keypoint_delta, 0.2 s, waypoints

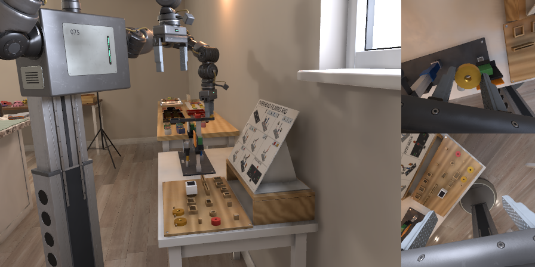R -87 4 1048, 0 100 0, -54 0 -84, 110. L 33 240 1630, 0 100 -1, -39 -1 -92, 41. Base. Camera 512, -1 20 98, 100 4 0

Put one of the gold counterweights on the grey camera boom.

R500500500 L505475554504501509496500491 B500500500
